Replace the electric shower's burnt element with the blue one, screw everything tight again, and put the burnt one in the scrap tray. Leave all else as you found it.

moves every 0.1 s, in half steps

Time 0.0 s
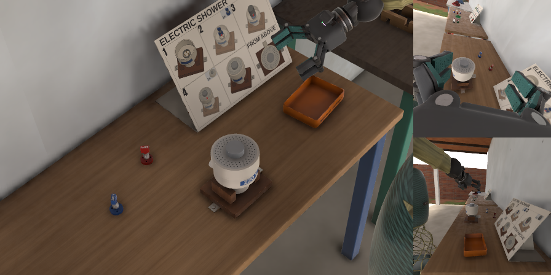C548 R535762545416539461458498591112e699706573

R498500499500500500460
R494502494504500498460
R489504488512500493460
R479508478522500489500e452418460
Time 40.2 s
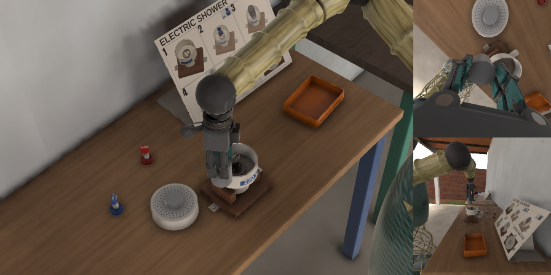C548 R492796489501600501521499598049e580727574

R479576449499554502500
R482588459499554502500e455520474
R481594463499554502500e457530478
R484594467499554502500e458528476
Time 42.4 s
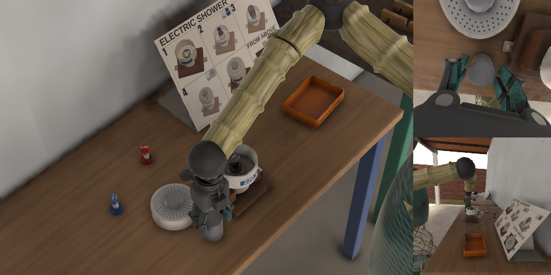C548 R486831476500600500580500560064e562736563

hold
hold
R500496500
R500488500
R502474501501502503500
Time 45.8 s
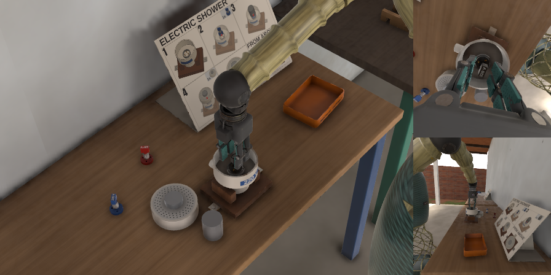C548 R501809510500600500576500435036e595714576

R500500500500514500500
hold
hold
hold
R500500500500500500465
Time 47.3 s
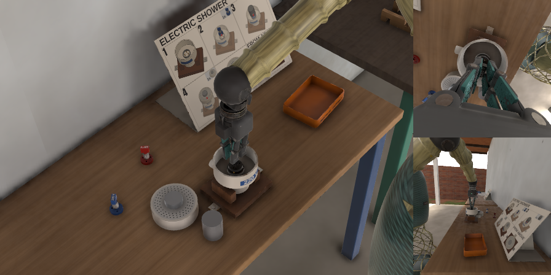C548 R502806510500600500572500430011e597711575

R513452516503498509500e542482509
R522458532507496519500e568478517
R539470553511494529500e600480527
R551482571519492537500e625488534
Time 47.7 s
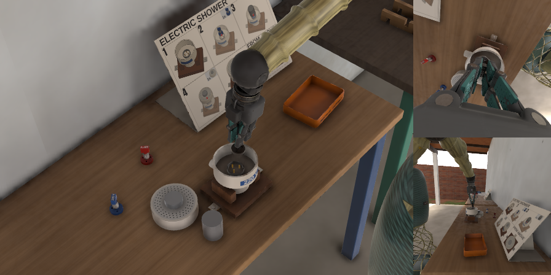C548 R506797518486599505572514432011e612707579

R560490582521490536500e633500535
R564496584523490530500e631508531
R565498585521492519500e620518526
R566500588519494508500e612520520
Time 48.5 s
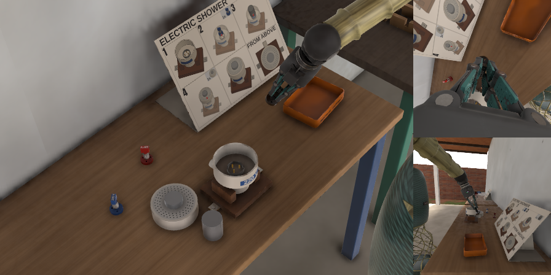C548 R535796556463589526575545451011e663715589

R567502586511494488500e585528500
R565506585507494486500e578530499
R560520579499494480500e559532502
R555536571491492474500e537532503
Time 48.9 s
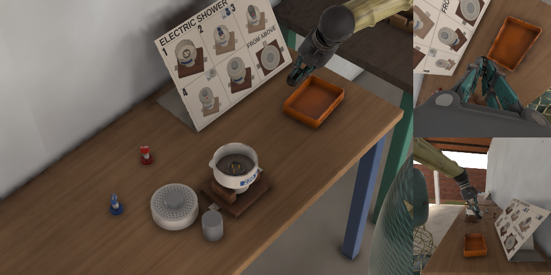C548 R549798574471592528581539457011e680722589

R548558561481490468500e513530509
R541572550473492465500e490530515
R532576539472492469500
R524566528475494476500
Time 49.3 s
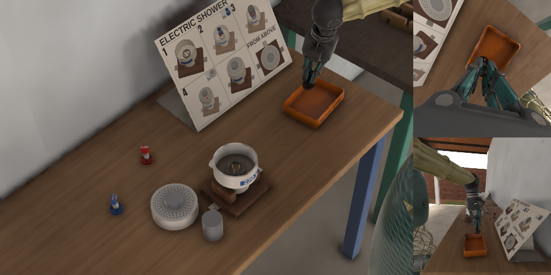C548 R559812586492599509590511459011e681729591

R517546518484496484500
R509526508491498492500
R503512502
hold
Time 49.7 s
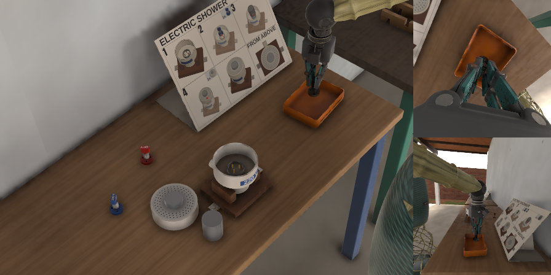C548 R561819589500600500592500460011e678731593

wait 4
R498498499
hold
hold
hold
R498508499
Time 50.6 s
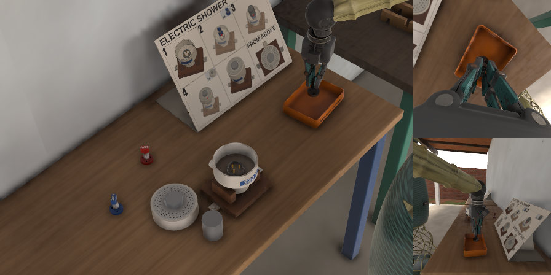C548 R561819589500600500592500460011e678731593

R498518499
R499530497498498499500
R501538498e493518507
R500538500500500500500e497518508
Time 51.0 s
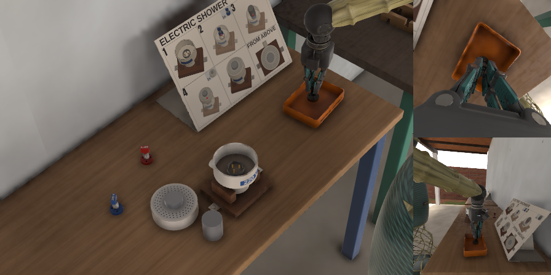C548 R561826588500600500592499461011e676733594

R498532499e491514506
R499520497
R499508497
R500508500
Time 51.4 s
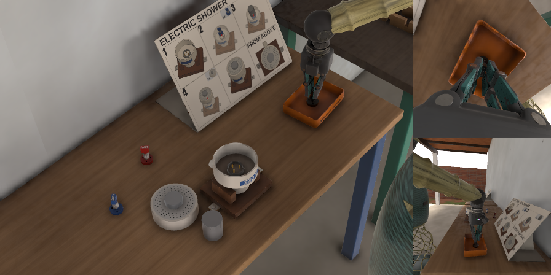C548 R561830588500600500592500460011e676735595

hold
hold
R500500500
hold
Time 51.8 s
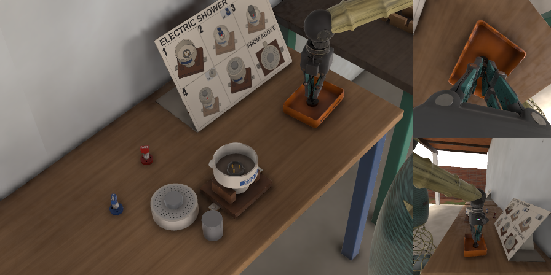C548 R561830589500600500592500460011e676735595

hold
R498500499
hold
hold
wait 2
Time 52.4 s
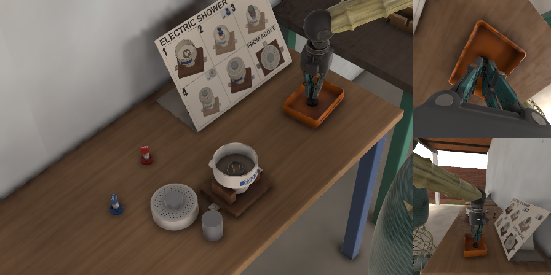C548 R561830589500600500592500460011e675735595

R500500500500500500533
R501502498
R501506498
R499506497
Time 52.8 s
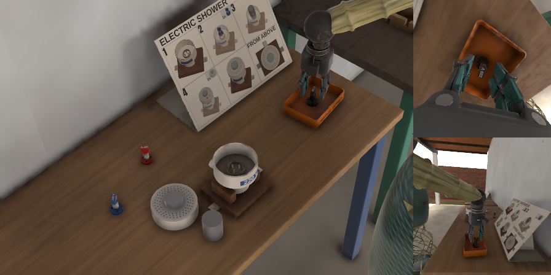C548 R561831589500600500592500460045e676735595

R498502499
hold
hold
R500494500
R498486499
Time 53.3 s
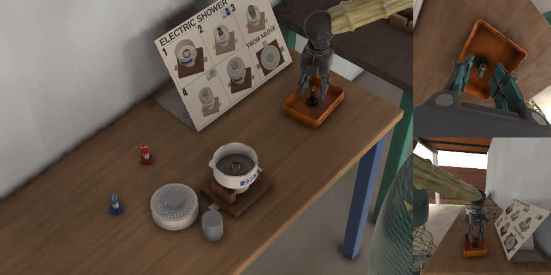C548 R561830589500600500592500460045e675735595

R493474496503500502500
R485460490510498507500
R469456479517498514500e500480493
R448460467524496521500e488480497
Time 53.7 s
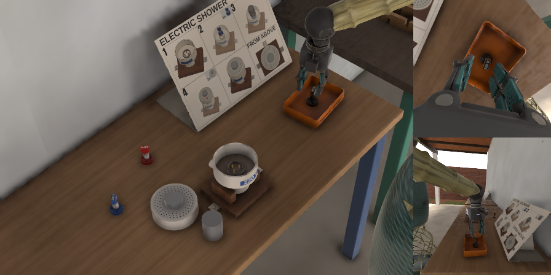C548 R557823586494600507592508462045e676731593

R427472458529494529500e468476498
R412486448531494533500e447476500
R405496440525492531500e427482504
R403498437516492526500e415486505
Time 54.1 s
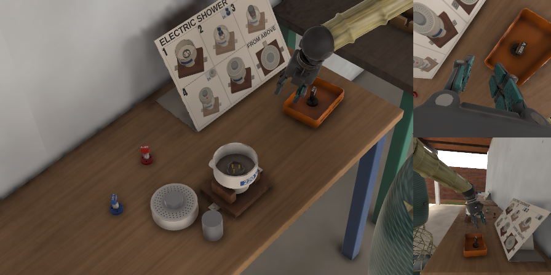C548 R539819575472592526589535470045e664726594

R403500437509492518500e406488504
R403500437503490514500e402488499
R402500438499490509500e397492495
R403500439496492507500e399496492
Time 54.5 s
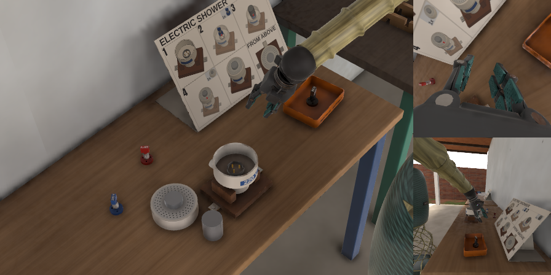C548 R518819562461588527586545478045e642723593

R405500438496492507500e401500489
R405500438497490508500e404500485
R405500438497490508500e403504483
R403500437497492505500e403508480
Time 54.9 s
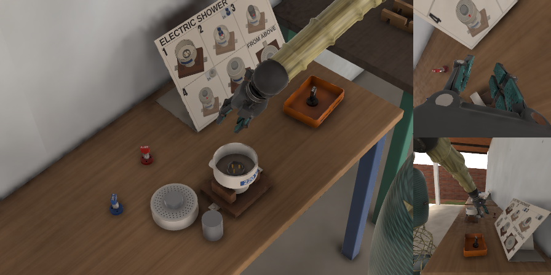C548 R497819548456587522586548482045e620723590

R402500438497492505500e406508475
R405502438497492508500e410510473
R405500438497492508500e412512469
R405500438498492506500e413514468
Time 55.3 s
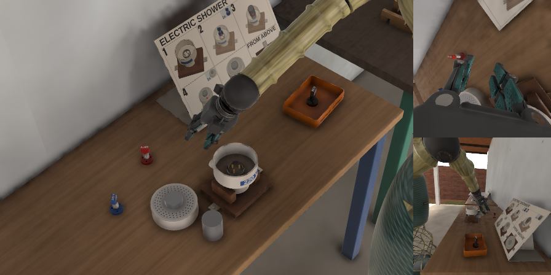C548 R476819534451586518585551486045e599724583

R405500438497492505500e415518464
R403500439497492505500e418516461
R405500438497492501500e413518453
R405500438497492491500e409518446
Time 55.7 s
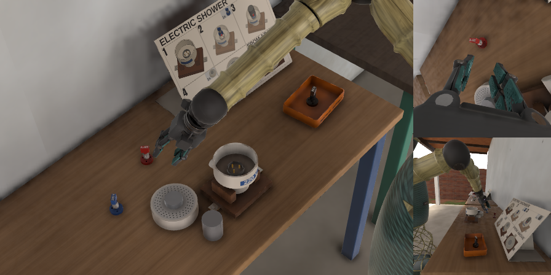C548 R455819521449585513585552490045e580728574

R405502440493492478500e401526435
R406502439492492466500e392538424
R414504442491494460500e388546412
R420504443492494458500e390552402
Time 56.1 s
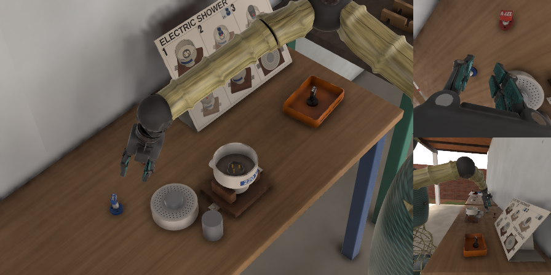C548 R435819507471596505595529492045e557736557

R428506449493494461500e398556394
R442512458495496465500e412552394
R456516468498496474500e432546411
R474516482500498486500
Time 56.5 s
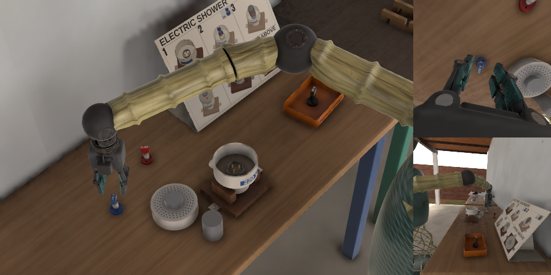C548 R422822498498600500600502496045e537748535

R490512493
R499504502500500500500
R500500500
hold
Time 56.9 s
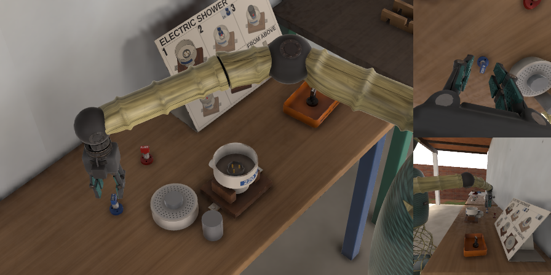C548 R421823497500600499600500496045e535750532

hold
hold
hold
hold
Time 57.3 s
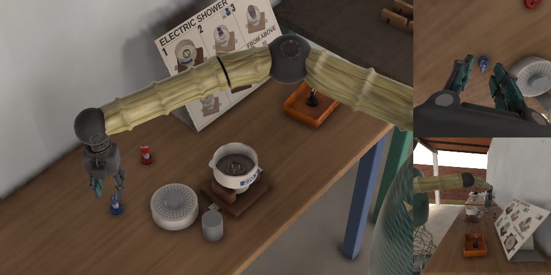C548 R420823497500600500600500496045e535750532

R501504498
R504508498
R505516496500498500500
R503522495
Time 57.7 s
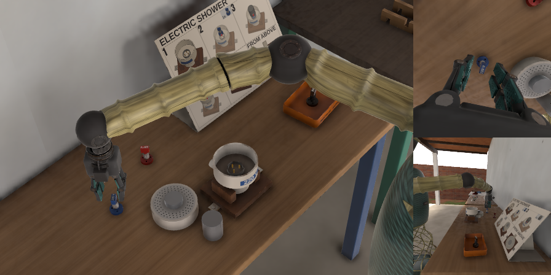C548 R421826496500600500600500497045e535750532

R503524495
R503522495
R501518498
R500512500
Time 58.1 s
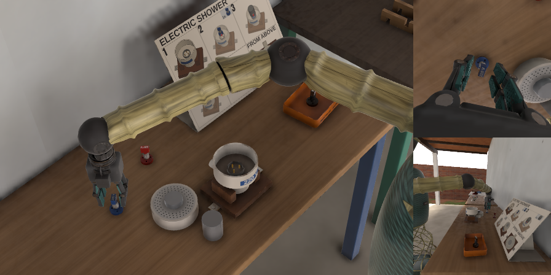C548 R421830496500600500600500497045e535752533

hold
hold
hold
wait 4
R500500500501500498460
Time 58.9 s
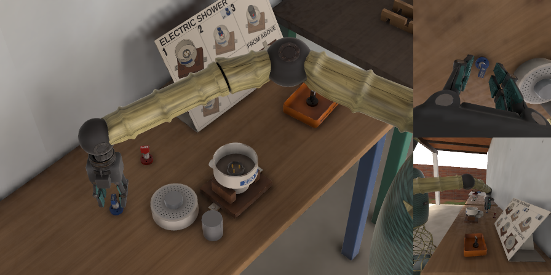C548 R422831496500600500600500497044e535752533

R500500500501500498460
R501500498500500500462
hold
R500500500
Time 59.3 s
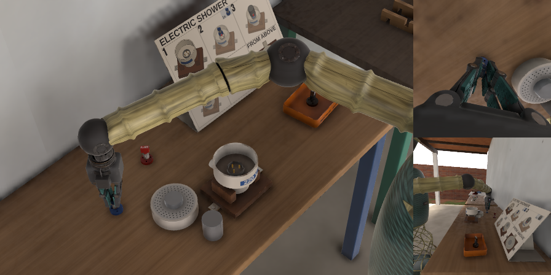C548 R422831496500600500600500497011e535752532

hold
R500496500
R503488499501500503500e506494509
R509470501500504510500e520476528
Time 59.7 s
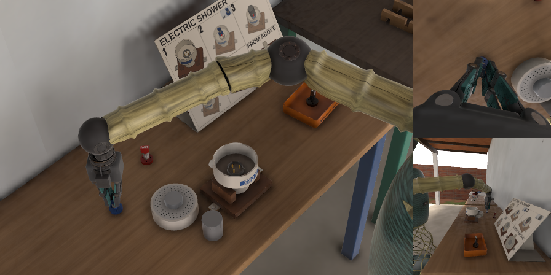C548 R422829495499600500600501496011e535752533

R518452502502508518500e536454546
R529432507503512528500e557432565
R539416510500516539500e578410577
R548408511499520545500e591404579
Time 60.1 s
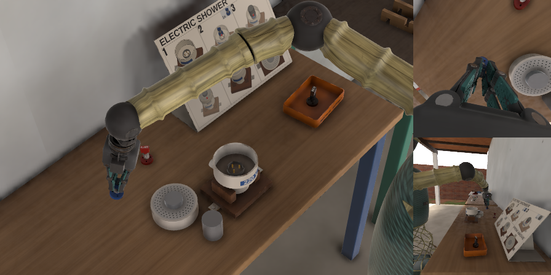C548 R429814497474597504595526486011e547737546

R554406510497522547500e598404569
R561416510495520543500e596414558
R570432511492520533500e592430550
R579454515491520520500e585444543
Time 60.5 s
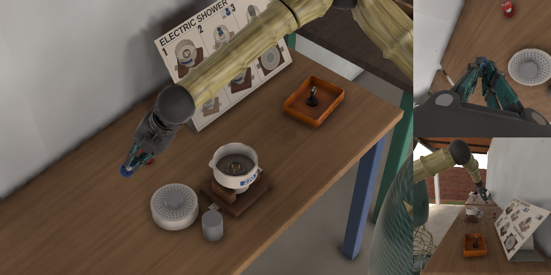C548 R441798499449586507582550472011e568718559

R591474518492520509500e577460540
R599490518491520499500e572472539
R605498520488520489500e567478533
R607502520487522479500e562484530
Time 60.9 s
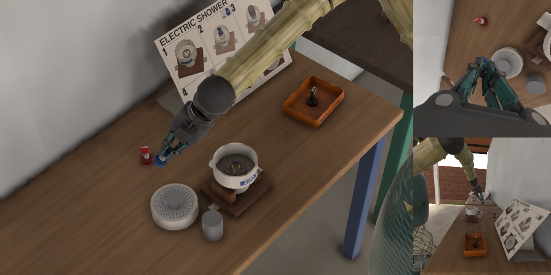C548 R466794504450586508575547454011e585710568

R609502521487522469500e554488527
R609504521486522459500e543494522
R607504520485522451500e534498518
R600512517485520451500e523504513
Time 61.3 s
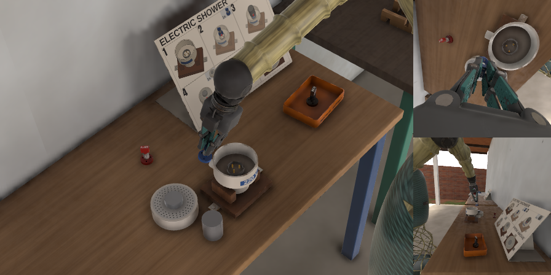C548 R489795508478597504575520437011e596709573

R582520514489518456500e513510513
R561530510494514467500
R537538506496508478500
R519536503496504488500
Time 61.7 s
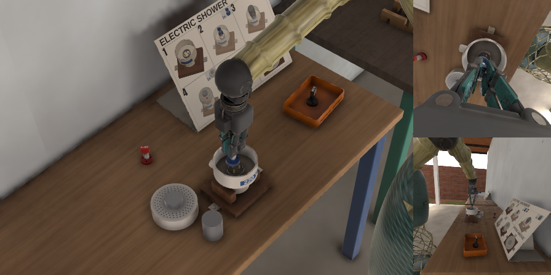C548 R501802510499600500572501430011e598711576

R506528502
R500516500499500497500
R500506500
hold
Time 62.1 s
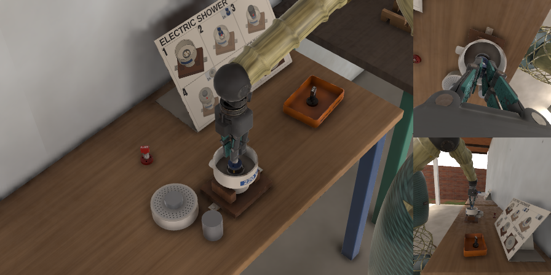C548 R502805510500600500572500430011e597712576

R500500500
hold
hold
R503502499
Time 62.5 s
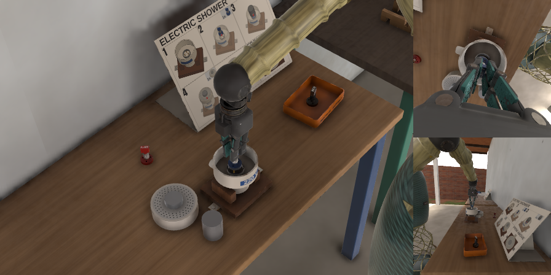C548 R502805510500600500572500430011e597712576

R504506501
R502508501e499508504
R498508499e498508503
R498508499e497504501
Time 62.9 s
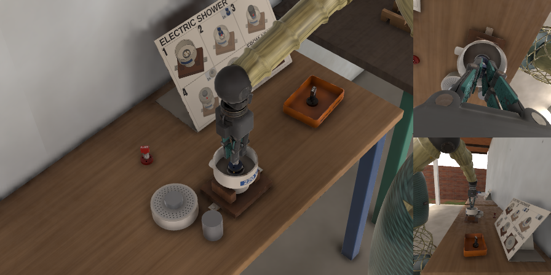C548 R502807511500600500572499430011e597713577

R500508500e497504501
R500510500e499504502
R500510500e497504501
R500508500e497504501
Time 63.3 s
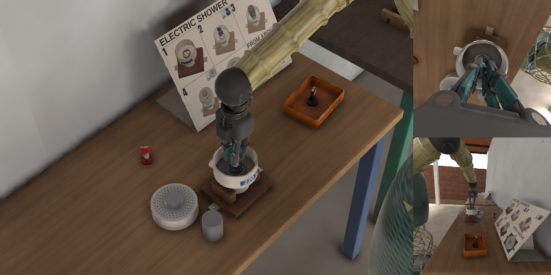C548 R502809511500600500572500430011e596714577

R500508500e497504501
R500510500e496506502
R500508500e497502501
hold
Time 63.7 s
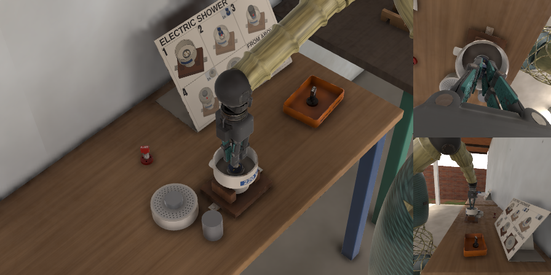C548 R502809511500600500572499430011e596715577

hold
R500500500
hold
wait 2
R500502500500500500540
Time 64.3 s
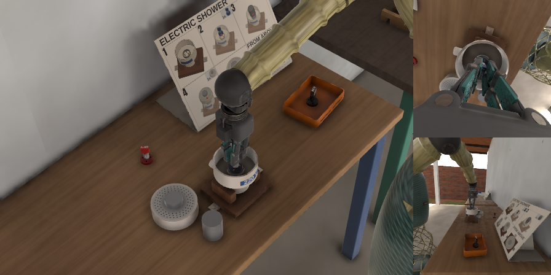C548 R502809511500600500572500430011e596715577

R500506500500500500540
R500508500502500501540
R500502500502500501540
hold
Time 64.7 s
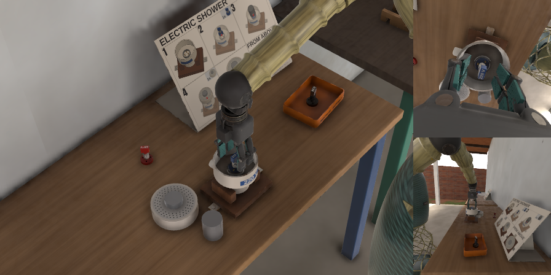C548 R502811511500600500572500430066e596715577

R501500498
hold
hold
R500496500
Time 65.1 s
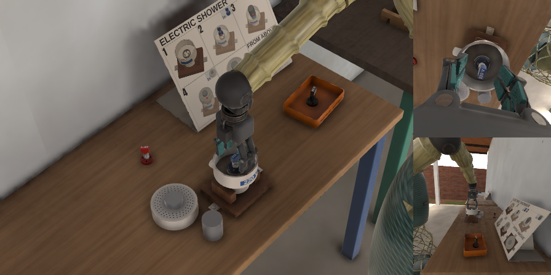C548 R502811511500600500572500430068e596715577

R498490499
R496482492501492503500
R489476478502478511500e501494498
R481474460505462521500e496492492
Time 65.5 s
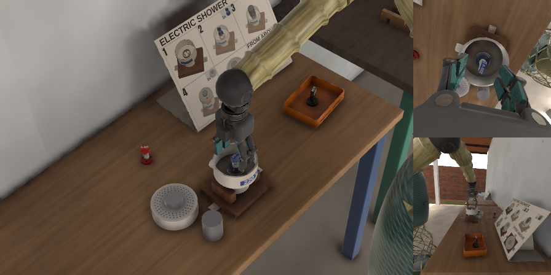C548 R501807508496600501577503436068e596713576

R471480439511442529500e485494487
R459488421516426530500e469496481
R456502412518416520500e445504470
R459520411518412505500e428520468
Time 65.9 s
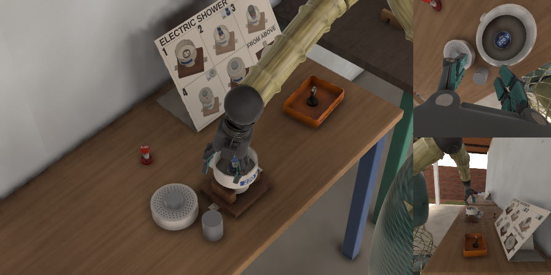C548 R493805493476597503596524485068e589713572

R465540423515412486500e414540466
R472554438511416473500e408554464
R479560452506424470500e418564471
R486556467504436473500e434562477
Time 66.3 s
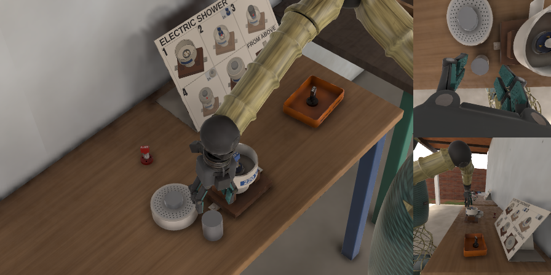C548 R487815479492600500588507547068e570723564

R493542481501456484500e460542485
R498524492500474493500e480524494
Re493514500
R500502500500498500500
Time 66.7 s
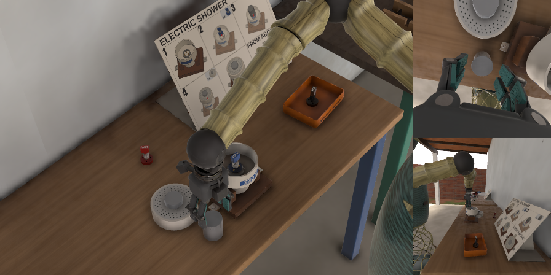C548 R486821476500600500575500566068e564730562

hold
hold
hold
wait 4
R500504500
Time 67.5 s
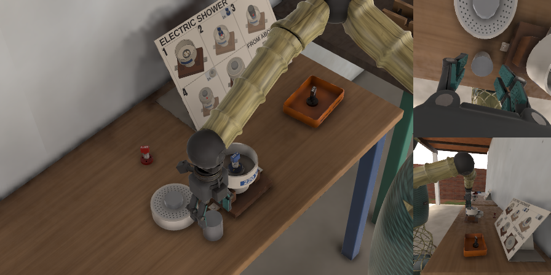C548 R486821476500600500575500566068e564730562

R500512500
R500522500
R500528500
R500528500
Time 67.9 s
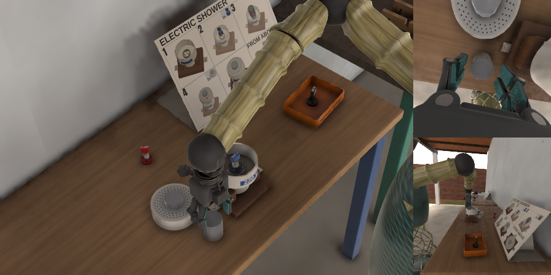C548 R486826476500600500575500566068e563732562

R500526500
R501520498
R501512498e498512503
R500506500
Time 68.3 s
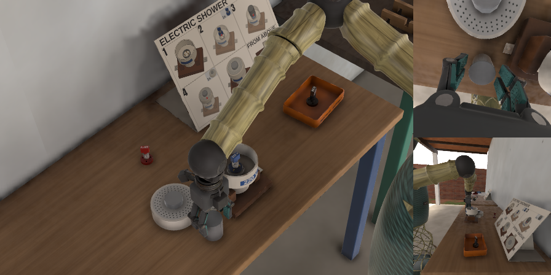C548 R486830476500600500575500566068e562734562

hold
hold
hold
R500500500500500500460
